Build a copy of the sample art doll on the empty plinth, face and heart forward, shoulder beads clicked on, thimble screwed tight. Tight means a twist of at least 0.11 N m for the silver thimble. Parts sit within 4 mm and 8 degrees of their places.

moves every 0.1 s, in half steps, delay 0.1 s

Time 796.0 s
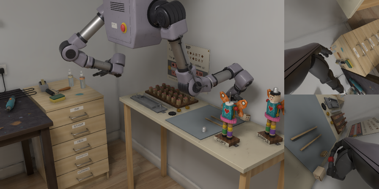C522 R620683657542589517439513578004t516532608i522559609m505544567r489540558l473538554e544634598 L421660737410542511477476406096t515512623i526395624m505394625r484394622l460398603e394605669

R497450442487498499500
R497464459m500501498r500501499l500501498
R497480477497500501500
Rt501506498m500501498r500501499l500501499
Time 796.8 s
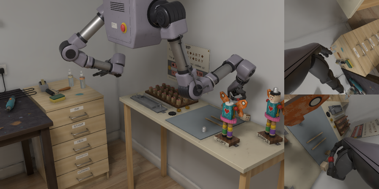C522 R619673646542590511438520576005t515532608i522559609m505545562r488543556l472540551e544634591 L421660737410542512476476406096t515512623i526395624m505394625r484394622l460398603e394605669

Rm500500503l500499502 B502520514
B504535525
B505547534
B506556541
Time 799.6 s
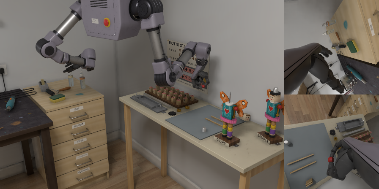C522 R578668682552583481423555531005t515532608i522558609m505545563r488543556l472540552e519635636 L366660761410542487502476403096t515512623i526395624m505394625r484394622l460398603e359605688

R492494412467494478500
R492494407468494476500
R490494406470494473500
R492494403471494471500
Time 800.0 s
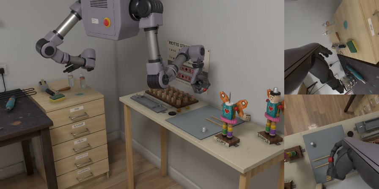C522 R577666662565568466432572513005t515532608i522558609m505545563r488543556l472540551e509635629 L366660761410542487502476403096t515512623i526395624m505394625r484394622l460398603e359605688

R494496399472494469500
R506498395474494469500
R520502396477494468500
R538508397479494469500t502506498i500494497
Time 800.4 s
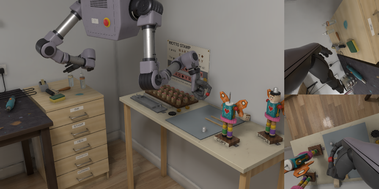C522 R578664641579545458449586496005t515532608i522558609m505545563r488543556l472540551e499630613 L366660761410542487502476403096t515512623i526395624m505394625r484394622l460398603e359605688

R547514405484494472500
R546514425489496480500
R538510448494498487500t501507497i499493496
R521506473t501508497
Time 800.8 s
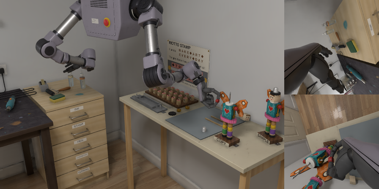C522 R587666623587526457465592485005t516531608i522558609m505545563r488543556l472540551e504619593 L366660761410542487502476403096t515512623i526395624m505394625r484394622l460398603e359605688

Rt501506498i499494497
Rt502504499i500496498
Rt502503499i500497498m500500501r500500501l500500501
Rm500500502r500499502
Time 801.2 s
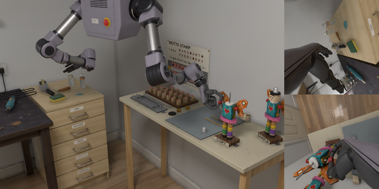C522 R589666621587524457466593484005t516531609i522559609m505545563r488543556l472540551e507616590 L366660761410542488502476403096t515512623i526395624m505394625r484394622l460398603e359605688

hold
Rm500500502l500499501
R504500498
R506500494
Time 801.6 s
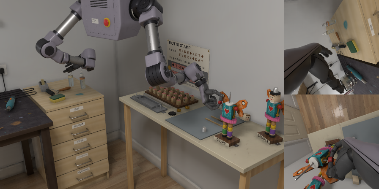C522 R589666621587525457466593484006t516531609i522559609m505545565r488542558l472539552e507616590 L366660761410542488502476403096t515512623i526395624m505394625r484394622l460398603e359605688

R508500491
R509500489
R509500489
R506500490
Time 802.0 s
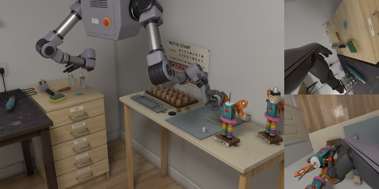C522 R591666618587524457466593484006t516531609i522559609m505545566r488542558l473539553e510613588 L366660761410542487502476403096t515512623i526395624m505394625r484394622l460398603e359605688

R504500493
hold
hold
hold
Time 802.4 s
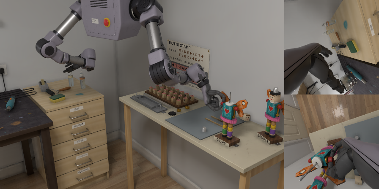C522 R591666618587525457466593484006t516531609i522559609m505545566r488542558l473539553e511612587 L366660761410542488502476403096t515512623i526395624m505394625r484394622l460398603e359605688

hold
hold
R503500499
hold
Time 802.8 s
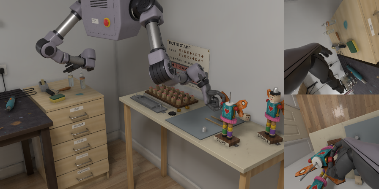C522 R591666618587525457466593484006t516531609i522559609m505545566r488542558l473539553e511612587 L366660761410542488502476403096t515512623i526395624m505394625r484394622l460398603e359605688

R501500498
hold
hold
hold
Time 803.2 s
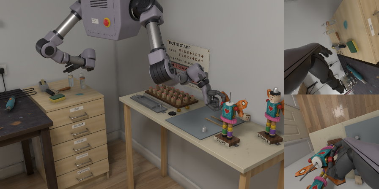C522 R591666617587525457466593484006t516531609i522559609m505545566r488542558l473539553e511612586 L366660761410542488502476403096t515512623i526395624m505394625r484394622l460398603e359605688

Rt500502499i500498499r500500501
Rt500501500i500499500r500500501
Rt500499500i500501500r500500499
Rr500500499
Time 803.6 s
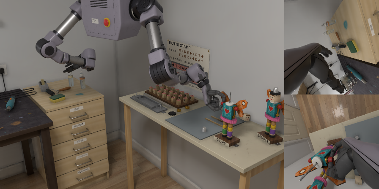C522 R591666617587525457466593484007t516530609i522559609m505545566r488542558l473539553e511612586 L366660761410542488502476403096t515512623i526395624m505394625r484394622l460398603e359605688

Rt500499500i500501500
Rt500499500i500501500
Rt500495500i500505500
Ri500507500m500499504r500499504l500499503
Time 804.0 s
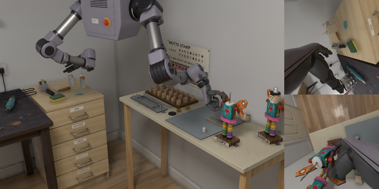C522 R591666617587525457466593484010t516528609i522562609m505545566r488542557l473539553e511612586 L366660761410542488502476403096t515512623i526395624m505394625r484394622l460398603e359605688

R497498510t500497500m500499505r500499505l500499504
R493494517m500500506r500499506l500499505
R490494522t500501500m500500504r500499505
R492496518m500500503l500500503
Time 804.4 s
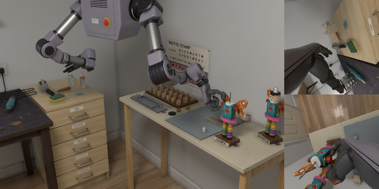C522 R590665620587525457466593484015t516525609i523567609m505544571r489540563l473538557e510613588 L366660761410542488502476403096t515512623i526395624m505394625r484394622l460398603e359605688

R494498510
Rm500500501l500500501
hold
hold
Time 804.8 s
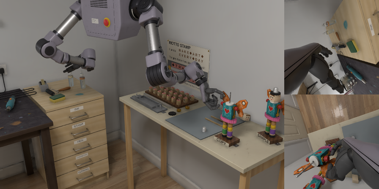C522 R589665621587525457466593484015t516526609i523567609m505544574r489540566l473538560e508616590 L366660761410542488502476403096t515512623i526395624m505394625r484394622l460398603e359605688

Rt500501500i500499501
Rt500504500i500495501
Ri500495500
Rt500504500i500494500
Ri500494500
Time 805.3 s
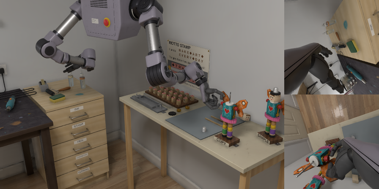C522 R589665621587525457466593484009t516529609i522563610m505544574r489540566l473538560e508616590 L366660761410542488502476403096t515512623i526395624m505394625r484394622l460398603e359605688

Ri500495500
Rt500502500i500494500
R503500499t500503500i500494500
R505498496t500504500i500494500
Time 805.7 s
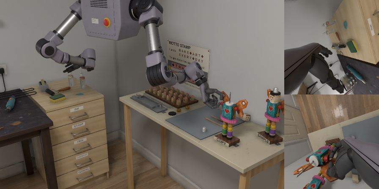C522 R589665621587525457466593484003t516532609i522556610m505544574r489540566l473538560e508616590 L366660761410542488502476403096t515512623i526395624m505394625r484394622l460398603e359605688

R507494492t500504499i500495499
R507494488t500504499
R508496486t500504500
R508498486t500504500
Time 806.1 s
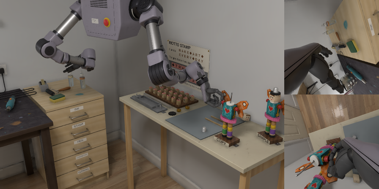C522 R590664620587525457466593484000t516536608i521549608m505544574r489540566l473538560e510614588 L366660761410542487502476403096t515512623i526395624m505394625r484394622l460398603e359605688

R511498486t500504500
R513496482t500505500
R513496482t500505500
R516498481t501504498i500498500
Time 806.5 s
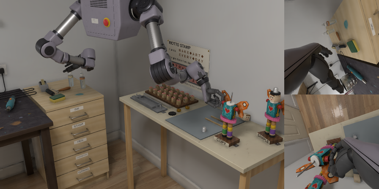C522 R591664619587525457466593485000t515540609i521550608m505544574r489540566l473538560e513610586 L366660761410542488502476403096t515512623i526395624m505394625r484394622l460398603e359605688

Rt502512492i499490494m500500498r500501498l500500498
Rt504520486i499483488m500500497r500500497
Rt505523486i499482487m500500497r500500497l500500497
R513496482t505520489m500500497r500500497
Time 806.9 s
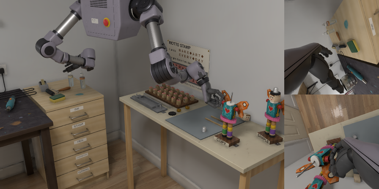C522 R591664619586525457466593486000t514542605i521549606m505544571r489540563l473538558e513610586 L366660761410542488502476403096t515512623i526395624m505394625r484394622l460398603e359605688

R509496489m500500497r500500497l500500498
R504494498m500500497r500500497l500500498
R498500508t503493506i500507508m500500497r500501497l500500498
R495504513t503493506m500499500r500501501l500501500
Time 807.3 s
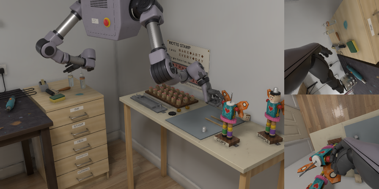C522 R591664618587524457466593484000t512550603i520541602m505544568r489540560l473538555e512611586 L367660761410542488502476403096t515512623i526395624m505394625r484394622l460398603e359605688

R492506514m500500503r500500504l500500502
R492506514t504496502i501507504m500500505r500499505l500500503
R484504523t503496502i500507503m500500505r500499504l500499503
R477502535r500500503
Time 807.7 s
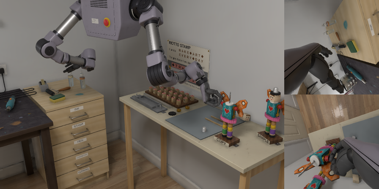C522 R589665622587525457466593484000t511547607i521545607m505543572r489540564l473538557e507617591 L367660761410542488502476403096t515512623i526395624m505394625r484394622l460398603e359605688

R467500548t503495502i501507503m500500502l500500502
R464500553t502494502r500500501
R467500548
R475500534i501507503
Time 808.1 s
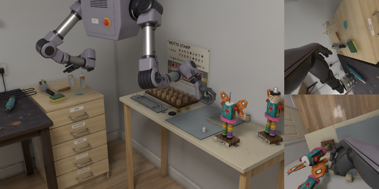C522 R583665631587525457466593484000t511546606i521546606m505543574r489540566l473538559e498624601 L366660761410542488502476403096t515512623i526395624m505394625r484394622l460398603e359605688

R487500518t502494501
R496500507t501493502i500508504
Rt501495501i500506503
Ri500504501m500500498r500500498l500500498
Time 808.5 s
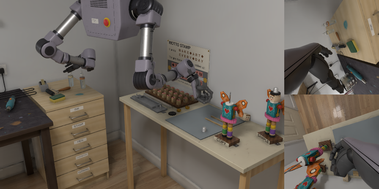C522 R580665635587525457466593484000t511542607i521551609m505543574r489540566l473538559e492628608 L366660761410542488502476403096t515512623i526395624m505394625r484394622l460398603e359605688

Rt501501499i500499499m500500497r500500497
Rt501498504i500502504m500500498l500500498
Rt501487513i502521517r500500499
Rt500465518i504542518m500500502r500500501l500500501
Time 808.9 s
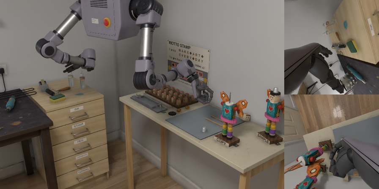C522 R581665635587525457466593484000t513540610i521554612m505543571r489540563l473538557e493628608 L366660761410542487502476403096t515512623i526395624m505394625r484394622l460398603e359605688

Rt500453511i504546508m500500503r500500503
Rt502465504i503528499l500500502
Rt502479498i501513497
Rt502491498
